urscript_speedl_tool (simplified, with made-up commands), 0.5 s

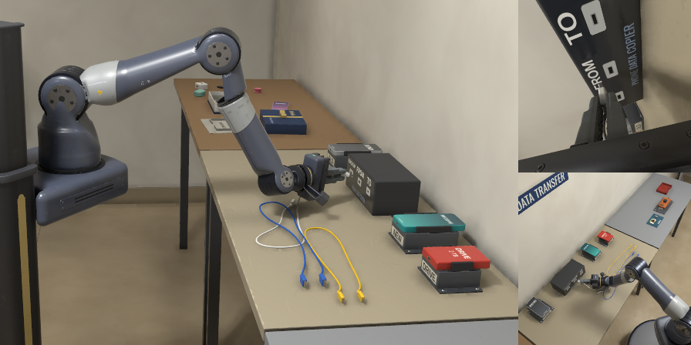R 236 622 1904, 75 11 65, -12 99 -2, 8. Base. Camera 696, 1 31 95, 100 -5 0

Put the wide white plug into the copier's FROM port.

speedl(in_tool([0.009, 0.028, 0.010, 0.00, 0.00, 0.00]), a=5)
rq_move(255)
set_base([0.000, 0.000, 0.000])
